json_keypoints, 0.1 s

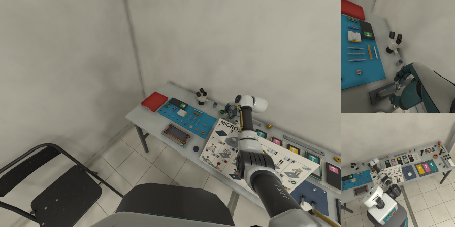R 633 -321 158, 1 0 -100, 97 25 1, 33, tips 15 22 124, 24 70 126, 6 71 125, -10 40 67, -21 39 60. Base. Camera 70 4 783, 65 7 -76, 10 -99 0
{"arm": {"points": [632.1, -321.5, 278.1, 607.3, -327.8, 157.9, 658.8, -314.3, 158.4], "thumb": [15.3, 22.5, 124.5], "index": [23.8, 70.3, 125.6], "middle": [6.3, 71.1, 125.3], "ring": [-9.8, 40.3, 66.5], "little": [-21.5, 39.0, 59.9]}, "base": [0.0, 0.0, 0.000]}

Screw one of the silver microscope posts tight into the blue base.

{"arm": {"points": [632.4, -321.7, 278.9, 608.3, -327.7, 158.7, 658.0, -314.7, 159.1], "thumb": [15.3, 25.1, 124.5], "index": [23.8, 67.3, 125.6], "middle": [6.3, 68.5, 125.2], "ring": [-9.8, 40.3, 66.6], "little": [-21.6, 38.9, 59.3]}, "base": [-0.1, -0.1, 0.000]}
